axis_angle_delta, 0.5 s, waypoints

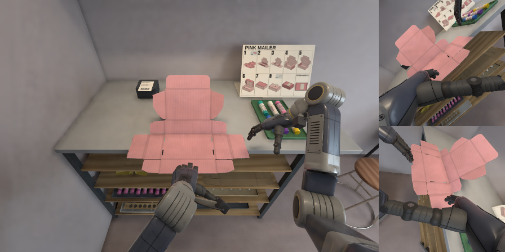R 535 -298 952, -18 -12 -98, 64 74 -21, 96, tips 118 -3 55, 24 123 114, 4 127 120, -14 119 116, -34 114 95. L 400 -5 878, 14 -1 -99, -98 13 -14, 96, tips 117 6 53, 24 -123 114, 4 -127 120, -14 -121 116, -33 -114 95. Base. Head 0 42. Camera 117 -2 1427, 74 0 -67, 0 -100 0

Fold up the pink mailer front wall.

right position: 2.0 6.4 0.6; rotation: 0.84 0.06 -0.53 19.3; gripper: 6.5; thumb: -10.3 0.2 7.0; index: -0.3 -5.0 1.1; middle: 0.0 -4.4 0.5; ring: 0.2 -3.7 0.6; little: 0.6 -2.5 1.4
left position: 1.8 1.5 -0.6; rotation: -0.07 -0.98 0.16 19.8; gripper: 6.7; thumb: -10.2 -0.6 7.1; index: -0.3 4.2 1.1; middle: 0.0 4.3 0.4; ring: 0.2 4.0 0.5; little: 0.6 2.6 1.4
base: 0.0 0.0 0.0
head: 0.1 0.1
